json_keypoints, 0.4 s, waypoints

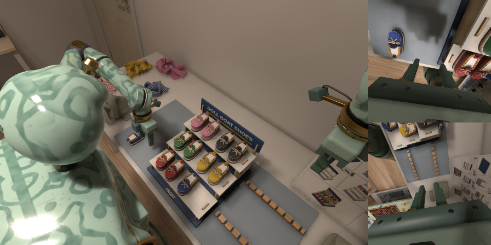R 504 -311 410, 0 0 -100, 100 0 0, 23. L 341 197 130, -9 -5 -99, 3 -100 5, 51. Base. Camera 145 -281 799, 42 50 -76, 75 -66 -2
{"right": {"points": [503.9, -310.9, 530.1, 482.7, -310.6, 410.0, 525.8, -310.8, 410.1]}, "left": {"points": [351.8, 202.8, 249.6, 341.8, 161.2, 132.0, 339.6, 232.3, 128.6]}, "base": [0.0, 0.0, 0.000]}

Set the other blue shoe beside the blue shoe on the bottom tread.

{"right": {"points": [503.8, -311.3, 530.1, 482.6, -311.1, 410.0, 525.7, -311.3, 410.2]}, "left": {"points": [345.1, 309.9, 215.3, 346.5, 274.6, 95.2, 342.8, 345.7, 95.4]}}
